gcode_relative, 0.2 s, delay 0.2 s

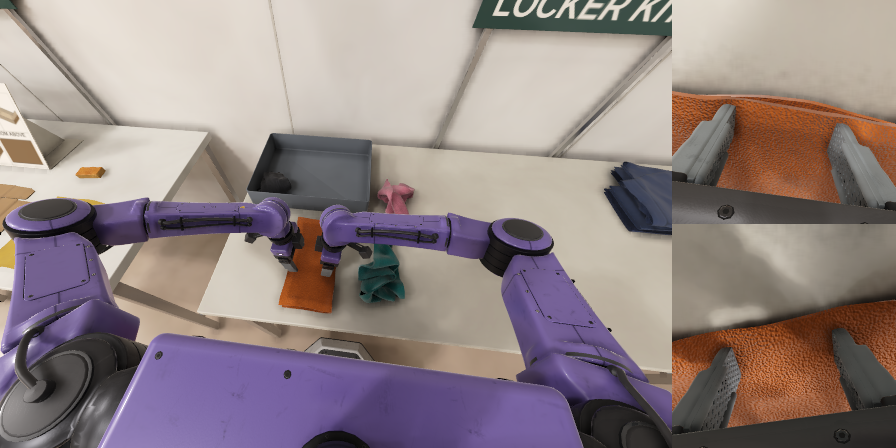R 398 65 841, 0 14 -99, -100 3 0, 76. L 400 167 841, 0 -14 -99, 100 -2 0, 76. Base. Head 7 57. Camera 119 8 1485, 54 7 -84, 12 -99 0

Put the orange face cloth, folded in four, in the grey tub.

T1 G91 G1 X0.0 Y0.0 Z0.0 A0.0 B-0.1 C0.5 S70.1
T2 G91 G1 X-0.1 Y0.0 Z-0.4 A0.0 B-0.1 C0.5 S70.3
